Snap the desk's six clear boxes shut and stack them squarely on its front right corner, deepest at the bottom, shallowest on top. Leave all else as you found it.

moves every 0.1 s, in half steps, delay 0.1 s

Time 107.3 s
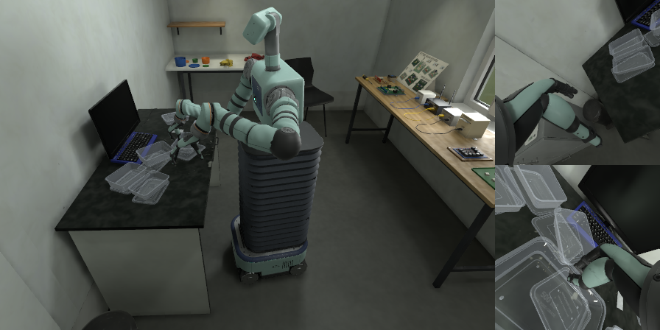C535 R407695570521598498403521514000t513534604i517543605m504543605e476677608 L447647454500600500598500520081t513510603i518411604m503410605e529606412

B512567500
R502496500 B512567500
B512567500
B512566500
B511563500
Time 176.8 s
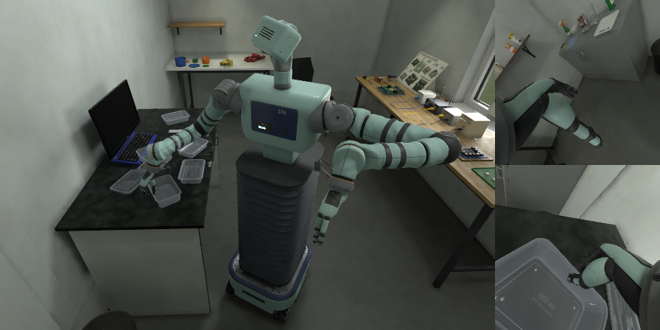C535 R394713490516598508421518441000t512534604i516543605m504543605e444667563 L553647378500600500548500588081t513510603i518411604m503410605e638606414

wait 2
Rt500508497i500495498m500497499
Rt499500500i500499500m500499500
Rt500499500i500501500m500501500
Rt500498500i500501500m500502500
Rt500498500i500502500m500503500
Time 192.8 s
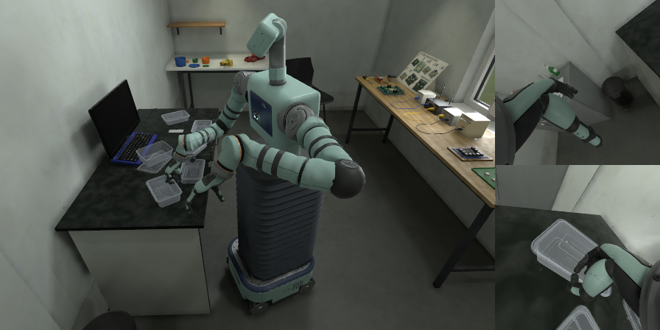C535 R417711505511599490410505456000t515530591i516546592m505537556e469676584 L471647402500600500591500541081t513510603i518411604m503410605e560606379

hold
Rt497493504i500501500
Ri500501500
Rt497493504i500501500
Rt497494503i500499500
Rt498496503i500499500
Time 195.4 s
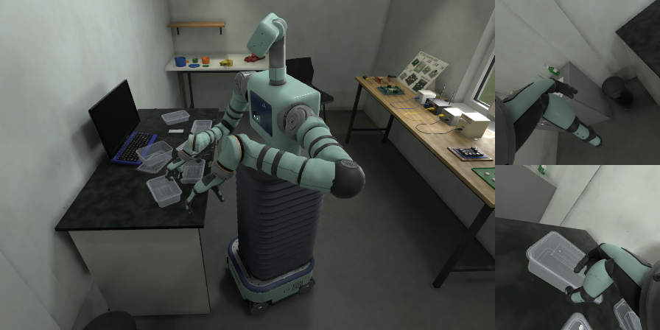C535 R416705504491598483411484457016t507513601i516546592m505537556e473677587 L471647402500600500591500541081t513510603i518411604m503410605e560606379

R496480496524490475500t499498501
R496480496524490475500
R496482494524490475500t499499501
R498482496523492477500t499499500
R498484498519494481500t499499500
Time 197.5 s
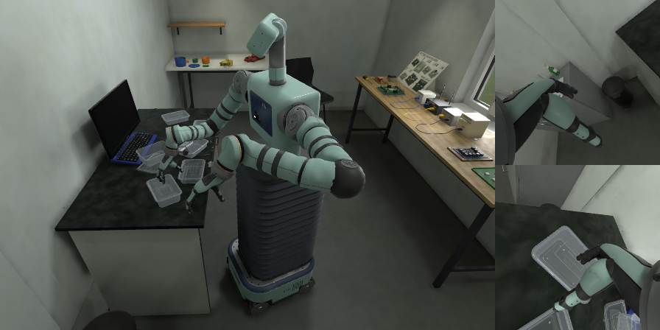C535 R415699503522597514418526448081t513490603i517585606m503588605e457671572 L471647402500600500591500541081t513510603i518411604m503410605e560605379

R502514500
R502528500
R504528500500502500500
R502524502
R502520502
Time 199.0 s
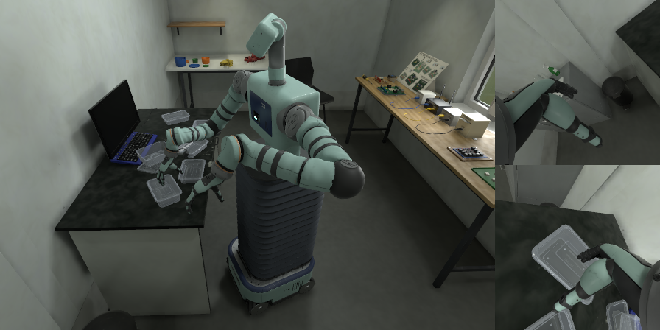C535 R415701503522597514418526449081t512489603i518589604m504591606e458672572 L471647402500600500591500541081t513510603i518411604m503410605e560605379

hold
R498494508498502500500t500507501i500498501m500497500
R493488516498506500500t500513501i500492501m500491500
R484484529500514502500t500515501i500489501m500487500
R475484545498520502500t500513500i500489500m500488500
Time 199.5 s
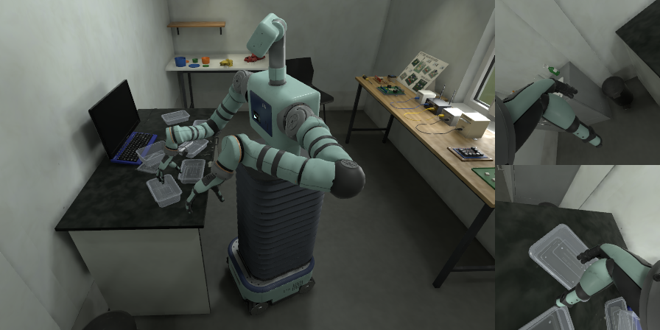C535 R413699506522597512415525454069t513500604i517582606m504582605e458672574 L471647402500600500591500541081t513510603i518411604m503410605e560605379

R466486560498526502500t500512500m500488500
R458488569498532504500t500513500i500493499m500488500
R455488575498534504500i500489500m499488500
R455490575500534504500t500506500i500488500m499488500
R455490573500534504500t500503500i500488500m500495500
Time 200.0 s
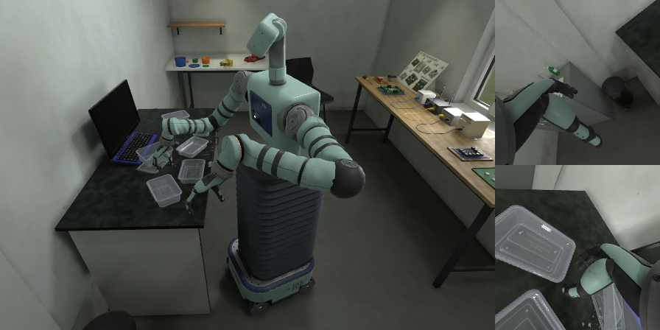C535 R402696524522598503404522480037t513516605i517567605m503565605e459670583 L471647402500600500591500541081t513510603i518411604m503410605e560605379

R457490573500534504500t500503500i500495500m500495500
R457488573500534506500i500495500m500497500
R455490573500534506500m500498500
R455492573502534504500t501515497i500489498m500495499
R457492573502534504500t500503500i500497500m500499500
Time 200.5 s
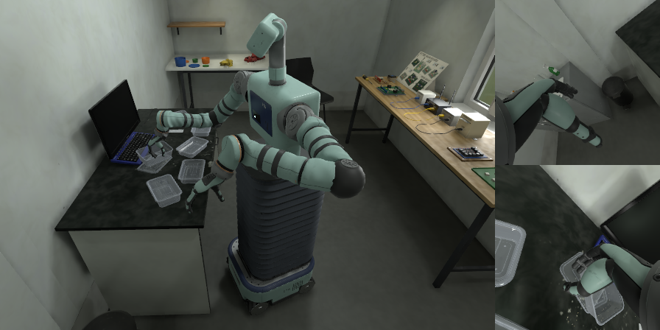C535 R389694545518598496403518513026t513520604i517558605m503559605e459667590 L471647402500600500591500541081t513510603i518411604m503410605e560605379

R457494571502534506500t500499500i500501500
R457498571502534506500
R455498573502534506500
R455498573502534506500
R457500571502534504500
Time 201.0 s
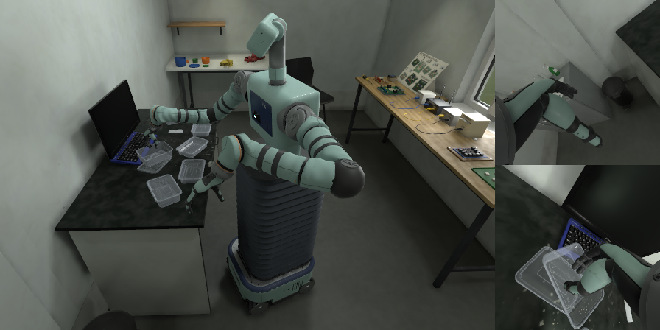C535 R376694565511599491411514544026t513520604i517559605m503559605e456664593 L471647402500600500591500541081t513510603i518411604m503410605e560605379

R458504569502534504500
R462506564504530506500
R469506552504526504500e482482503
R480506537502518502500
R489504521502510504500
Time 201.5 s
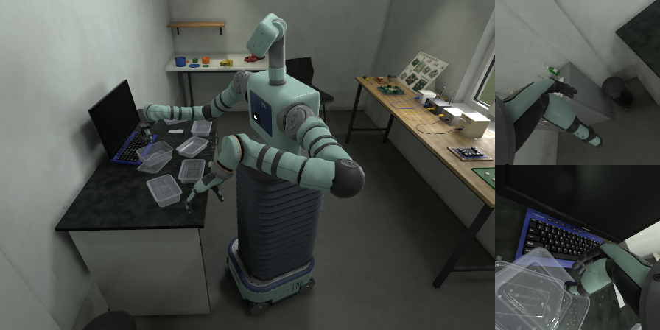C535 R366696581507599490426512566026t513520604i517559605m503559605e452660593 L471647402500600500591500541081t513510603i518411604m503410605e560606379

R495500512
R500498504
R502496500500500500500
hold
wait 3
R502504500
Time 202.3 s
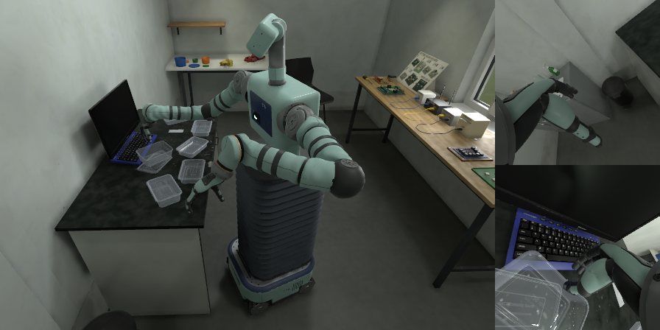C535 R365696582505599491427510567026t513520604i517559605m503559605e451659593 L471647402500600500591500541081t513510603i518411604m503410605e560605379

R502514500
R504524498
R504530498
R504530498
R504526498500500500500
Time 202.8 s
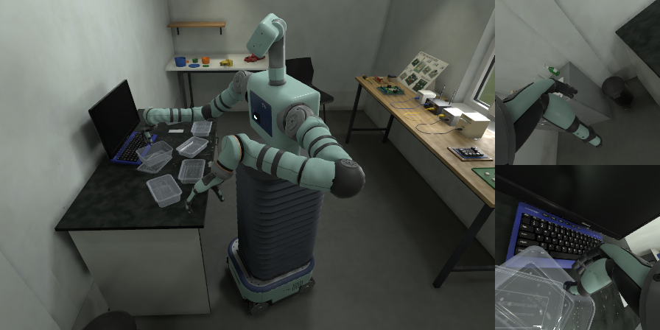C535 R366703582506599491427510567026t513520604i517559605m503559605e452661593 L471647402500600500591500541081t513510603i518411604m503410605e560605379

R502518498
R502510498
hold
hold
hold
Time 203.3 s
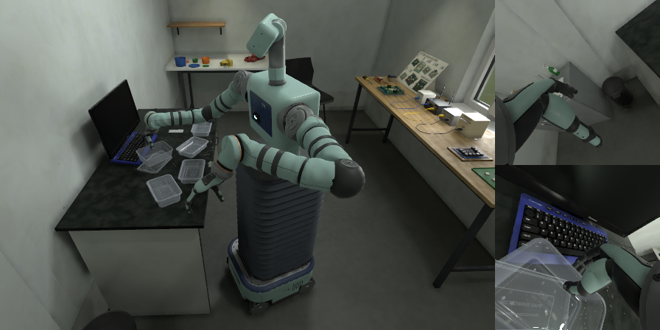C535 R366707581506599491427510567026t513520604i517559605m503559605e453661592 L471647402500600500591500541081t513510603i518411604m503410605e560605379

hold
Rt500502500i500498500m500497500
Rt500504500i500496500m500495500
Rt500504500i500496500
Rt500504500i500495500m500495500
Rt500504500i500495500m500495500
Ri500495500m500495500
Rt500504500i500495500m500495500
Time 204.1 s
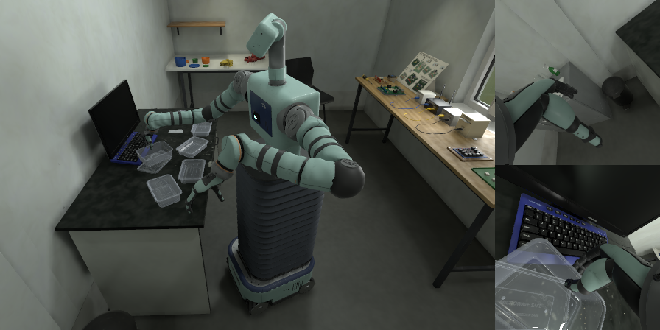C535 R366707581506599491427510567014t513525604i517552605m503551605e453661592 L471647402500600500591500541081t513510603i518411604m503410605e560605379

R502498500t500504500i500495500m500495500
Rt500504500i500495500m500495500
Rt500504500i500495500m500495500
Rt500504500i500495500m500495500
Rt500504500i500496500m500497500
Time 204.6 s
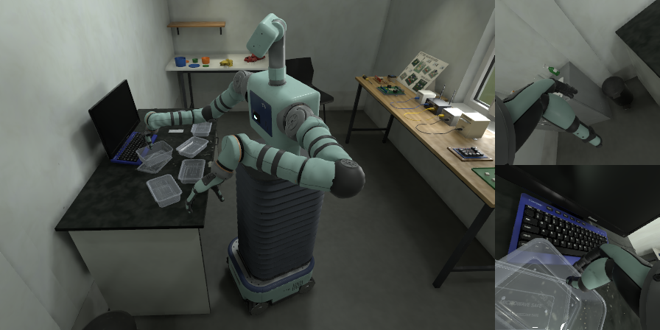C535 R366707581506599491427510567002t513530604i517545606m503544605e453661592 L471647402500600500591500541081t513510603i518411604m503410605e560605379

Rt500504500
Rt500505498i500496498m500498498
Rt501511495i499492496m501496497
Rt502516493i499489495m501494497
Ri499490496
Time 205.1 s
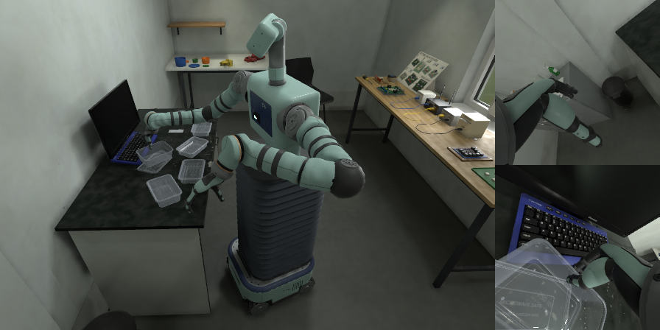C535 R366707581506599491427510567000t513532604i517542605m504542605e453661592 L471647402500600500591500541081t513510603i518411604m503410605e560605379

hold
R502492500
R502486502
R502472502
R504458504
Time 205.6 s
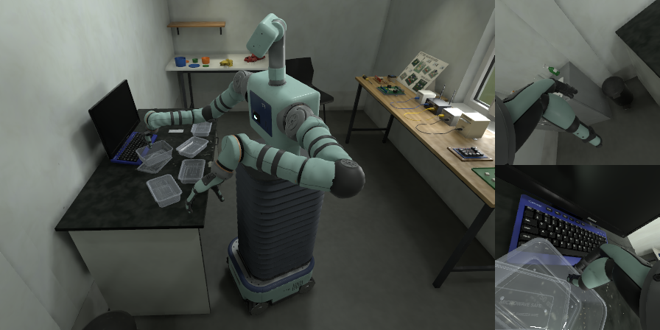C535 R366705582506599491427510567000t513532604i517542605m504542605e453661592 L471647402500600500591500541081t513510603i518411604m503410605e560605379

R507450518500498498500
R512448535498494496500
R519460555498488496500
R524478572498484496500
R529500584496484494500
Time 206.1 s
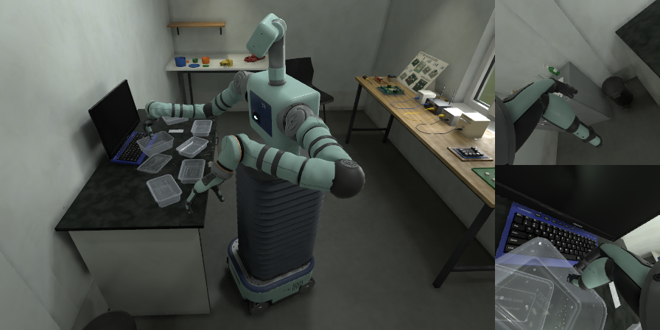C535 R369694591508599491423512562000t513533604i517542605m504542605e456658602 L471647402500600500591500541081t513510603i518411604m503410605e560605379

R529518588496484494500
R529530588498482494500
R529536586498484494500
R525534576498486496500
R520528561500488496500
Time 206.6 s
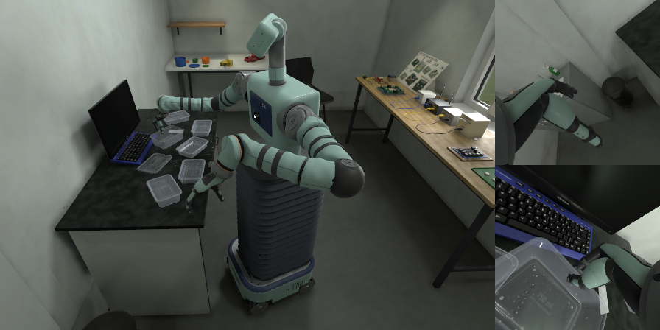C535 R377702615516598490415519549000t513533604i517542605m504542605e465655613 L471647402500600500591500541081t513510603i518411604m503410605e560606379

R515518543500492498500
R510508525500494500500
R507502512
hold
hold
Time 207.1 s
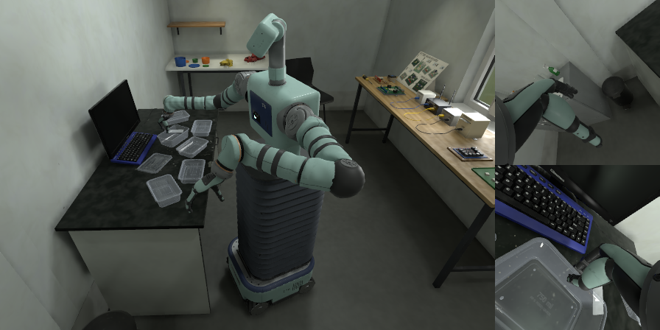C535 R380706624518598491412520543000t513533604i517542605m504542605e467654615 L471647402500600500591500541081t513510603i518411604m503410605e560606379

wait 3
R502496498
hold
hold
R500504500498498502500
R500512500
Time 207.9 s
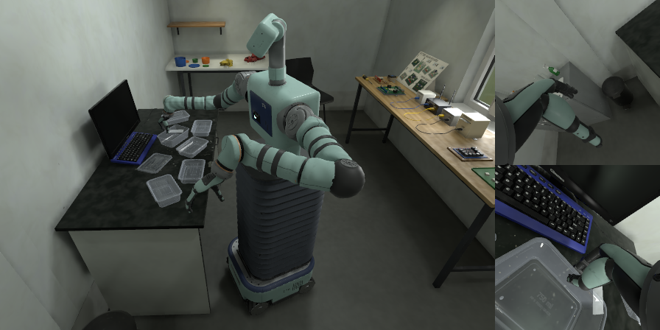C535 R380706623517598491412520542000t513533604i517542605m504542605e467655615 L471647402500600500591500541081t513510603i518411604m503410605e560606379

R502518502498496502500
R502520500500496504500
R502514500
R502506500
hold
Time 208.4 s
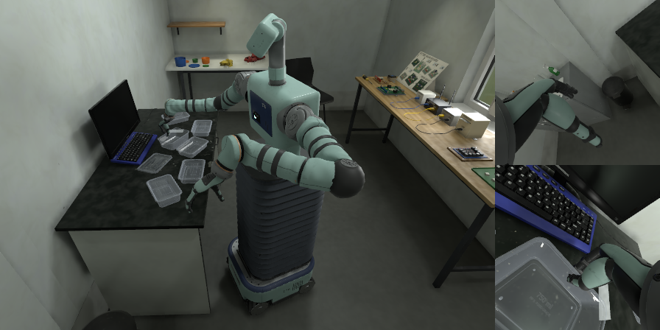C535 R379711623516598490411518541000t513533604i517542605m504542605e467656614 L471647402500600500591500541081t513510603i518411604m503410605e560606379

hold
hold
Rt501512496i500493497m500496498
Rt500505499i500497499m500499499
Rt500499500i500501500m500501500
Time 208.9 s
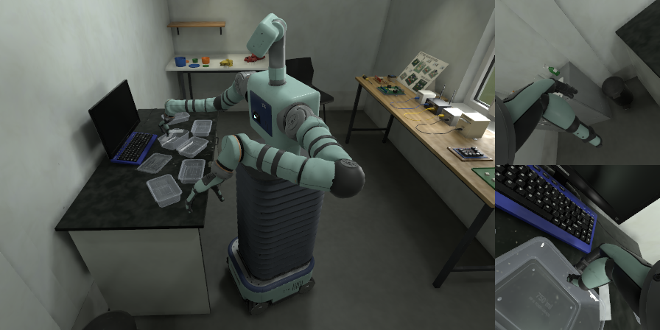C535 R379711623516598491411518541000t513532604i517542605m504542605e467656614 L471647402500600500591500541081t513510603i518411604m503410605e560606379

Rt500499500m500501500
Rt500498500i500502500m500502500
Rt500498500i500502500m500502500
Rt500495500i500506500m500506500
Rt500490500i500512500m500512500
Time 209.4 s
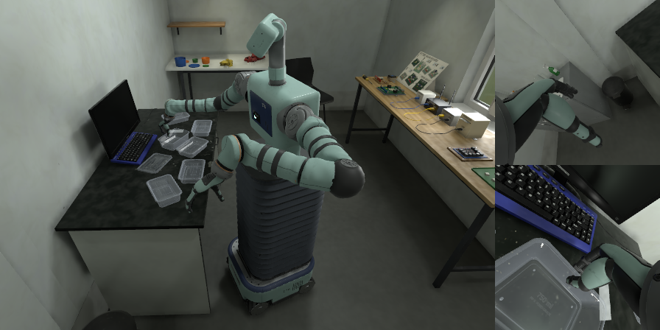C535 R379711623516598491411518541004t513529604i517545605m504545605e467656614 L471647402500600500591500541081t513510603i518411604m503410605e560606379

Rt500492500m500511500
Rt500496500
hold
Ri501501500
Rm499501500
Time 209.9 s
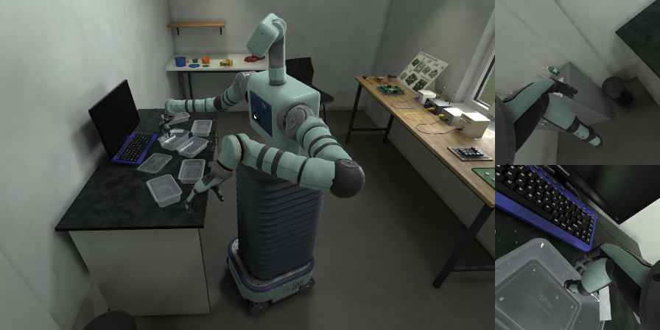C535 R379711623516598491411518541021t513522604i517556605m504556605e467656614 L471647402500600500591500541081t513510603i518411604m503410605e560606379

R500486500
R498472502
R496458504
R494448506498500500500
R494452504
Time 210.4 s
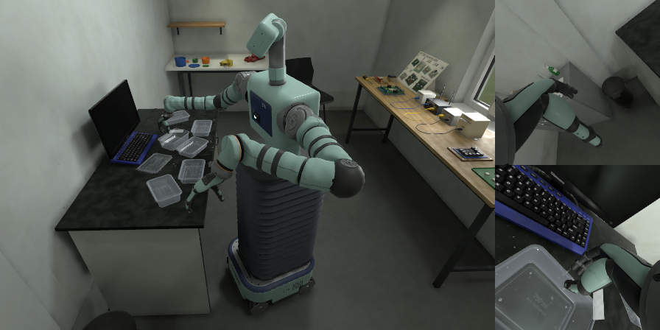C535 R378703624516598490410519541022t513522604i518556605m503557605e466653615 L471647402500600500591500541081t513510603i518411604m503410605e560606379

R496466502
R500482502
hold
R502496500
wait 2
Rt500497501i500504501m500498499
Rt499488502i498515502m501487490
